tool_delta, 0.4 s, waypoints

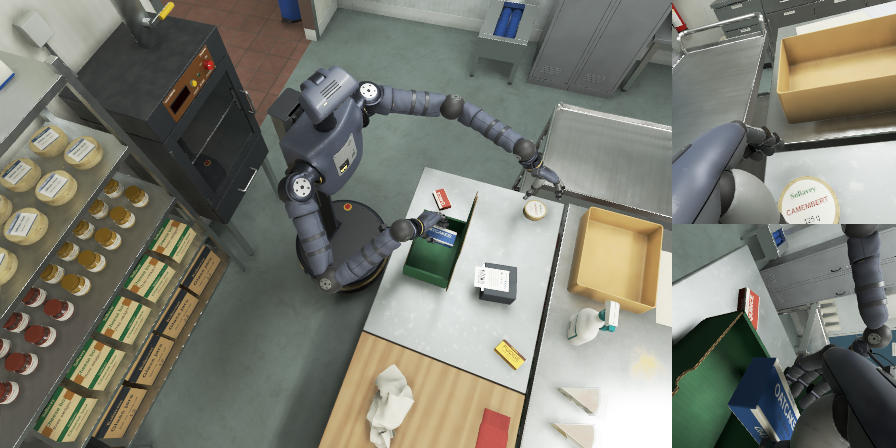R 211 1325 608, 51 84 -18, 39 -3 92, 49, tips 14 14 124, 21 79 125, 4 79 125, -12 72 121, -28 75 109. L 629 1383 761, -2 93 -38, -100 0 6, 96, tips 15 12 123, 21 -105 124, 4 -105 125, -13 -106 122, -28 -104 102. Base. Camera 1483, -10 89 44, 99 11 0

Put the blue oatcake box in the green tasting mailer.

R504527524500499498485t500516497i500491499m500494499r500501500l500500500 L500500500500500500499t500500500i500500500m500499500l500500501 B500500500
